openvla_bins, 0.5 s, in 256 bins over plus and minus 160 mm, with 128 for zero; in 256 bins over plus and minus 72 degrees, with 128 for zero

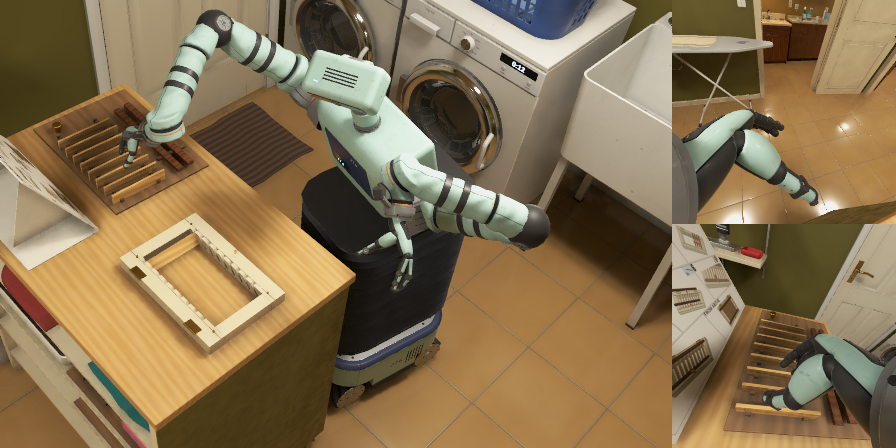R -519 -163 1936, -48 74 47, -39 -66 64, 25, tips 12 13 104, 13 65 105, 5 37 62. L 86 95 1616, -66 73 19, -70 -68 19, 81, tips 13 10 103, 18 -89 104, 3 -89 105. Base. Camera 1505, 10 -67 -74

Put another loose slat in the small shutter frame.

128 129 128 133 121 123 78 128 128 128 128 128 128 128 128 128 128 128 128 128 128 128 255 128 128 128 128 128 128 128 128 128 128 128 128
